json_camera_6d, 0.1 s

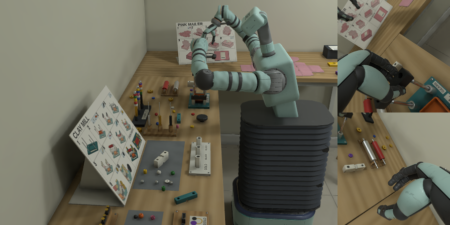R 241 -419 2166, 3 90 43, -94 16 -29, 39, tips 12 13 104, 20 65 105, 6 65 105. L 183 -213 1940, 1 90 44, -17 43 -89, 12, tips 12 -27 104, 18 -51 105, 3 -51 105. Base. Camera 783, -2 -90 -43
{"right": {"position": [0.241, -0.419, 2.166], "rotation": [0.328, 0.395, -0.858, -0.944, 0.164, -0.285], "gripper": 0.039, "thumb": [0.012, 0.013, 0.104], "index": [0.020, 0.065, 0.105], "middle": [0.006, 0.065, 0.105]}, "left": {"position": [0.183, -0.213, 1.940], "rotation": [0.986, 0.060, -0.157, -0.167, 0.432, -0.886], "gripper": 0.012, "thumb": [0.012, -0.027, 0.104], "index": [0.018, -0.051, 0.105], "middle": [0.003, -0.051, 0.105]}, "base": [0.000, 0.000, 0.000]}

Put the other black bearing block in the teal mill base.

{"right": {"position": [0.241, -0.419, 2.167], "rotation": [0.328, 0.395, -0.858, -0.944, 0.165, -0.285], "gripper": 0.039, "thumb": [0.012, 0.013, 0.104], "index": [0.020, 0.065, 0.105], "middle": [0.006, 0.065, 0.105]}, "left": {"position": [0.183, -0.208, 1.942], "rotation": [0.986, 0.059, -0.156, -0.166, 0.431, -0.887], "gripper": 0.000, "thumb": [0.015, -0.054, 0.091], "index": [0.017, -0.037, 0.099], "middle": [0.004, -0.037, 0.098]}, "base": [0.000, 0.000, 0.000]}
